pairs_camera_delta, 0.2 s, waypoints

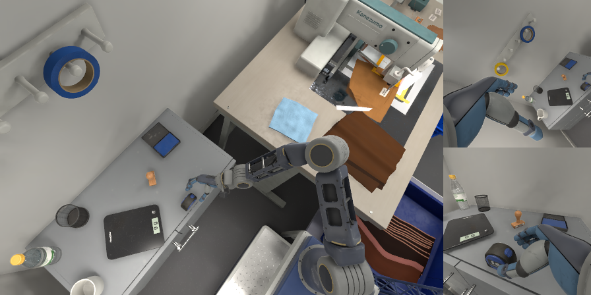R -107 186 1011, -54 75 37, -77 -63 15, 56, tips 13 5 105, 18 74 106, 4 73 106, -11 74 102. L -92 248 282, -9 34 94, 79 60 -14, 81, tips 13 10 103, 18 -89 104, 3 -89 105, -11 -90 102. Camera 1895, 9 -34 -94

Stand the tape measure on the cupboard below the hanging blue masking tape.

R: position x=-11 y=+15 z=+7 rotation rx=+0.1 ry=+0.0 rz=+0.0 grip=+1 thumb thumb_x=+0 thumb_y=+0 thumb_z=+0 index index_x=+0 index_y=+0 index_z=+0 middle middle_x=+0 middle_y=+0 middle_z=+0 ring ring_x=+0 ring_y=+0 ring_z=+0 | L: position x=+0 y=+0 z=+0
